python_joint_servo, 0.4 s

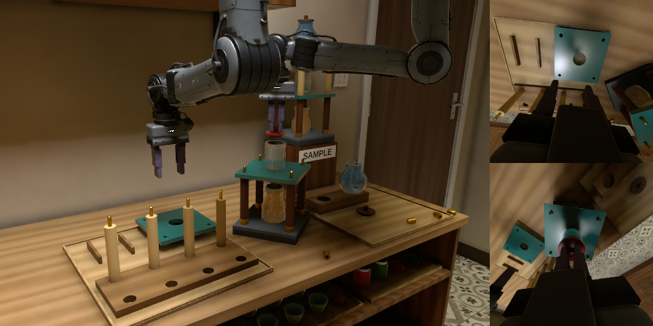R joints -9 8 -39 112 5 -100 70, 296 -50 1097, 0 0 -100, -58 -81 0, 13. L joints -11 -1 -2 96 12 -84 -11, 360 239 999, 0 -1 -100, -2 -100 1, 50. Torso joints 768. Base. Camera -561 603 1292, 81 -52 -27, -54 -84 1
right.servo_j([-0.152, 0.142, -0.675, 1.953, 0.089, -1.743, 1.218])
right.gripper.move(0.013)
left.servo_j([-0.197, -0.019, -0.040, 1.674, 0.208, -1.473, -0.192])
left.gripper.move(0.050)
torso.move(0.768)
base.move(0.000, 0.000, 0.000)

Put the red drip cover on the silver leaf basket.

right.servo_j([-0.154, 0.154, -0.714, 1.942, 0.093, -1.722, 1.253])
right.gripper.move(0.000)
